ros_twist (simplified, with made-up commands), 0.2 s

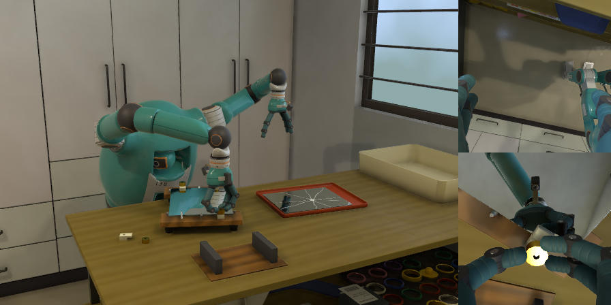R 649 -133 64, 1 -1 -100, -8 100 -1, 15, tips 0 -16 129, 12 13 130, -12 18 130. L 269 450 171, -1 0 -100, 0 -100 0, 126, tips 0 75 145, 12 -74 147, -12 -74 147. Base. Camera 1829 -1001 640, -77 59 -26, 61 79 0

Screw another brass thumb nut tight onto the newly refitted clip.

right_twist: {linear: {x: 0.001, y: -0.003, z: -0.001}, angular: {x: 0.03, y: -0.03, z: -1.97}}
right_gripper: {position: 0.000}
right_thumb: {thumb_x: 0.000, thumb_y: -0.006, thumb_z: 0.003}
right_index: {index_x: 0.000, index_y: 0.000, index_z: 0.000}
right_middle: {middle_x: 0.000, middle_y: 0.008, middle_z: 0.003}
left_twist: {linear: {x: 0.000, y: 0.000, z: 0.000}, angular: {x: 0.00, y: 0.00, z: 0.00}}
left_gripper: {position: 0.126}
left_thumb: {thumb_x: 0.000, thumb_y: 0.000, thumb_z: 0.000}
left_index: {index_x: 0.000, index_y: 0.000, index_z: 0.000}
left_middle: {middle_x: 0.000, middle_y: 0.000, middle_z: 0.000}
cmd_vel: {linear: {x: 0.000, y: 0.000}, angular: {z: 0.00}}
